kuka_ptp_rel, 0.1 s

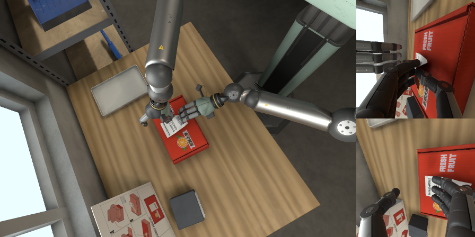R joints 89 21 -109 63 -63 -8 -30, 716 -204 951, 29 -9 -95, -91 28 -31, 69, tips 0 -44 145, 23 43 146, 0 42 147, -23 43 147. L joints 48 11 -99 80 27 -43 64, 622 -144 906, 82 -41 -40, -39 13 -91, 0, tips 0 8 144, 23 0 144, 0 -5 147, -23 -4 145. Torso joints 837. Base. Camera 737 75 1716, -11 -27 -96, -72 68 -11

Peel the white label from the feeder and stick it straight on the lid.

R: PTP_REL {A1 -0.20, A2 -0.40, A3 -0.06, A4 -0.65, A5 0.16, A6 0.12, A7 -0.18}
R: GRIP(69.3)
L: PTP_REL {A1 0.03, A2 -0.03, A3 0.10, A4 -0.04, A5 -0.13, A6 0.01, A7 0.03}
L: SET_thumb({thumb_x 0.0, thumb_y 1.1, thumb_z 0.8})
L: SET_middle({middle_x 0.0, middle_y -2.0, middle_z 1.0})
